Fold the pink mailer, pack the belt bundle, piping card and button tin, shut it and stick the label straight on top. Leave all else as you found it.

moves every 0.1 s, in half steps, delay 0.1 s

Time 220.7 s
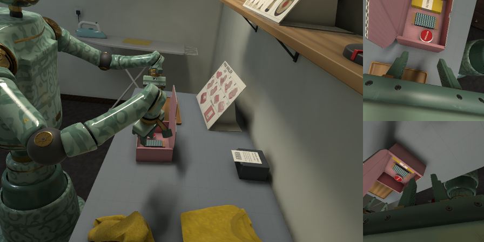C529 R488622436492591541446530422031e435591375 L487631533507580441401500490060e414602581

R526478521519524521500 L566468524479500497500
R527478520519524521500e516498525 L563472495482500498500
R527476520519524521500 L552478473487500499500
R527478520519524521500 L540486467492498498500
R527476520519524521500 L524492478
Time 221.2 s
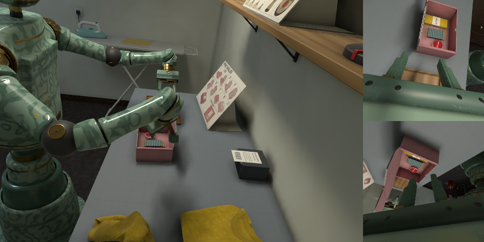C529 R496617442485581557424528441031e440589381 L502624538506568427400499491060e426592572

R526476521519524521500
R527476523519524521500 L501498497500500500500
R529476522516524521500
R530476521517524522500
R529476519519524521500
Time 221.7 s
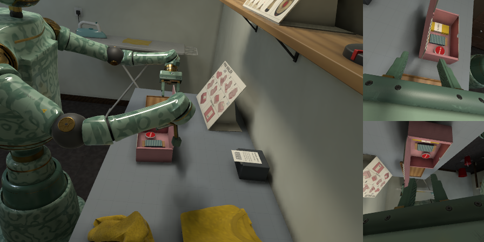C529 R503611447484566573409519463031e444586387 L505623535507566426400500490060e429590568

R530476521519524521500
R530476521518524520500
R529478519518522520500
R524480515514520517500
R515486509509512511500
